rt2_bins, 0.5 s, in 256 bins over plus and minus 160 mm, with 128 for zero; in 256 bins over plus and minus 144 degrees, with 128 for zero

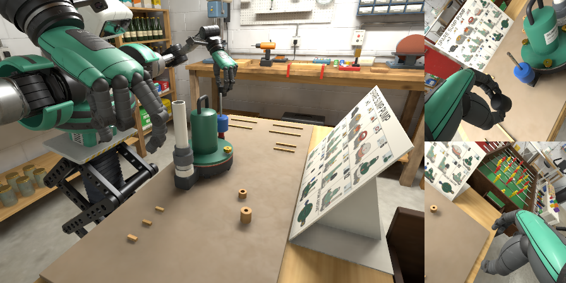R 532 -359 1124, 0 0 -100, 100 8 0, 62, tips 15 8 125, 23 85 126, 7 86 126, -10 40 66, -21 39 60. L 402 287 1033, 0 1 -100, -86 51 1, 26, tips 14 -25 124, 24 -67 125, 7 -65 125, -10 -43 56, -22 -42 51. Base. Camera 757 -577 1254, -38 81 -43, 91 42 -3

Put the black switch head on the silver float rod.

0 128 128 128 128 128 128 89 128 128 128 128 128 128 128 128 128 128 128 128 128 128 128 150 62 170 128 128 118 226 128 128 128 128 128 128 128 128 128 128 128 128 128 128 128 128 128 128
